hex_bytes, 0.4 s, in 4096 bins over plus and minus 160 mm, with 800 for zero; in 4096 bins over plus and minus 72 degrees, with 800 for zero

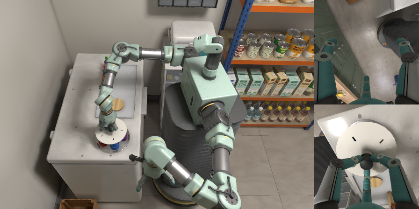R -223 1151 722, 0 100 0, -74 0 67, 25, tips 0 -20 145, 18 9 145, -18 11 146. L 17 986 381, 0 100 0, -21 0 98, 142, tips 0 82 147, 71 -41 147, -71 -41 147. Base. Camera 1275, 3 79 61, 100 -3 0

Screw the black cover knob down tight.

7FB7F87FD7FE7FED89EEB8008687C578E7CB79B86E7C279B800800800800800800000800800800800800800800800800800800800
